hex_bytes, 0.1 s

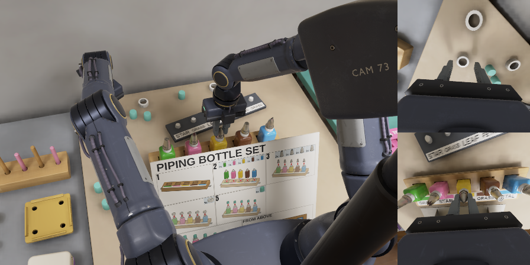R 107 818 669, 0 100 -1, 96 0 28, 18. L -242 908 781, 0 100 0, 69 0 72, 52. Base. Camera 951, 4 78 63, 100 -5 0

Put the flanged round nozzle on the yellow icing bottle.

800800800800800800FFF80080080080080080087A800800800
